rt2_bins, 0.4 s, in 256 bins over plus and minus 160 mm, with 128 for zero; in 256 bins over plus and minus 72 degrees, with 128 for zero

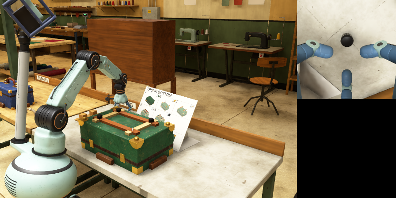R 539 126 65, -1 0 -100, 93 36 -1, 45, tips 0 -30 132, 27 15 132, -26 16 133. Base. Camera -726 -1255 774, 71 63 -31, 66 -75 -1

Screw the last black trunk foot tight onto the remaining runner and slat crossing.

0 127 128 115 128 128 128 174 128 128 128 128 128 128 128 128 128 128 128 128
